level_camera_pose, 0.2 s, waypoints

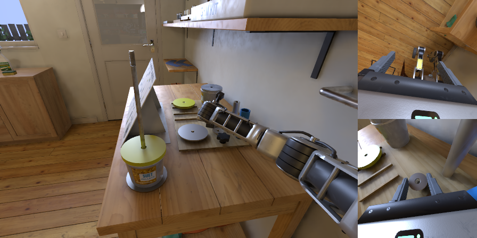R 160 377 675, 28 57 77, 94 0 -34, 47. L -305 198 88, 0 100 0, 92 0 40, 110. Base. Camera 418, 0 48 88, 100 0 0
R540594419528557577594500466047 L424550272500600500592500540110 B500500500

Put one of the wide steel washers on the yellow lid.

R538586416527555579594501467037
